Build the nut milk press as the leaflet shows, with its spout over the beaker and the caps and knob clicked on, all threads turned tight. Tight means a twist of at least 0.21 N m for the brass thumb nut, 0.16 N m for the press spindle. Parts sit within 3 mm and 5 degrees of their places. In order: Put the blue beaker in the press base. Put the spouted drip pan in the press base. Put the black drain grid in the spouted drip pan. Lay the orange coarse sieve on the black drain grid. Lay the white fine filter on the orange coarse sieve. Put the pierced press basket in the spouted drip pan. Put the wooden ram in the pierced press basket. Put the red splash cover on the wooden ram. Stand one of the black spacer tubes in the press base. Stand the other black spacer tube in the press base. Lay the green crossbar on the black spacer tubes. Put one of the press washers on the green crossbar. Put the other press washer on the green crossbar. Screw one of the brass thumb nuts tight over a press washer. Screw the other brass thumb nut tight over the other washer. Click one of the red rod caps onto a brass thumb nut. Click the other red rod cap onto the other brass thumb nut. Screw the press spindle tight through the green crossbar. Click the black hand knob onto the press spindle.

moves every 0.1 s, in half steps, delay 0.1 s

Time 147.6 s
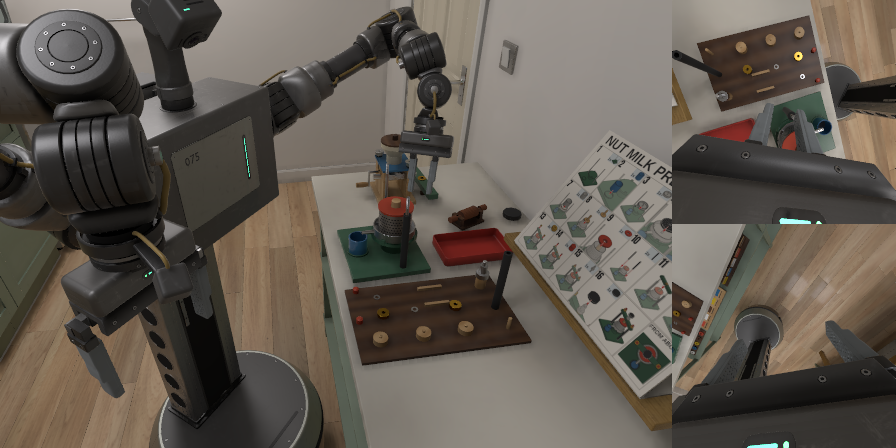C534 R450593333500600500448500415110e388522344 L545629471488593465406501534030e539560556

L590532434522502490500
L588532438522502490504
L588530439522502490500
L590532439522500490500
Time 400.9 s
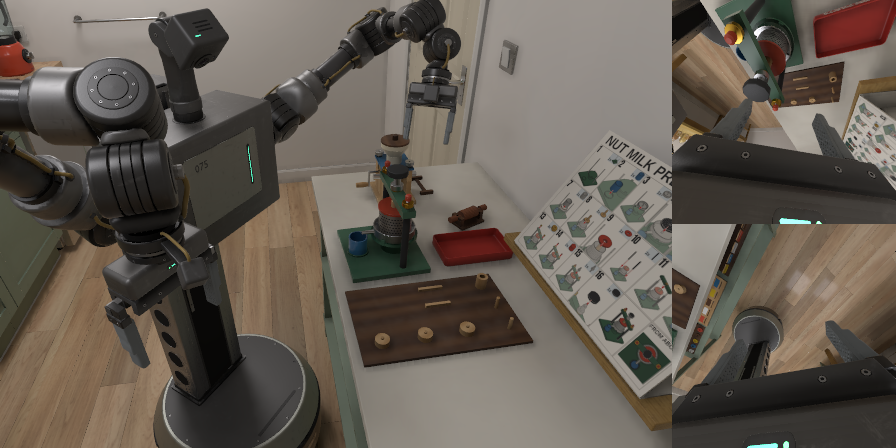C534 R447607353500600500447500415110e384536365 L552611505484588456594500466085e526564585

L528484511e496480482
L512494506
hold
L500500500500500500500
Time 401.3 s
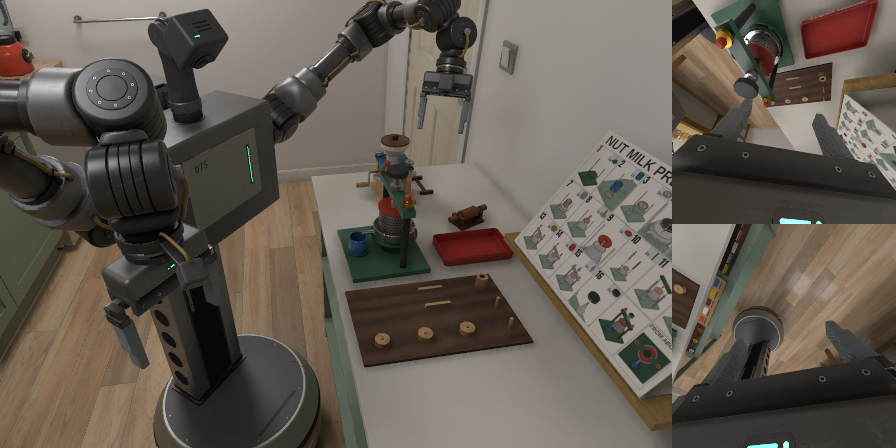C534 R446607352500600500447500415110e384536365 L559606507484588456594500466085e525559581

L500500500
hold
hold
hold
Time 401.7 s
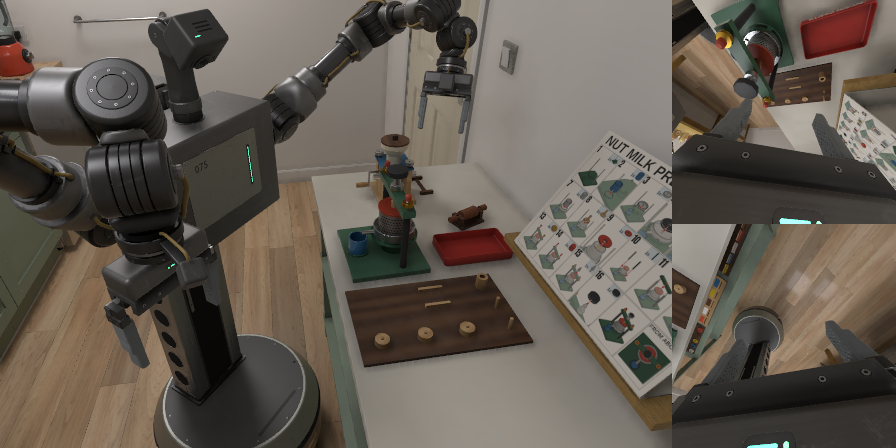C534 R446607353500600500447500415110e384536365 L559606508484588456594500466085e525559581

hold
hold
hold
hold
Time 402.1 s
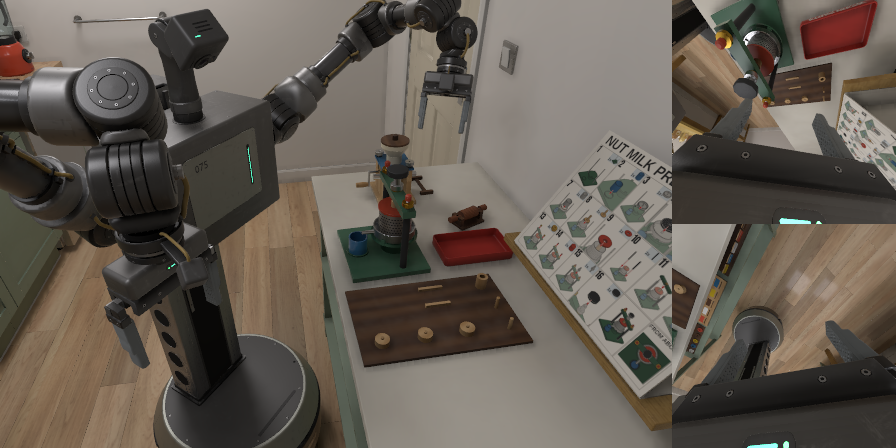C534 R447607353500600500447500415110e384536365 L559607508484588456594500466085e525559581

done
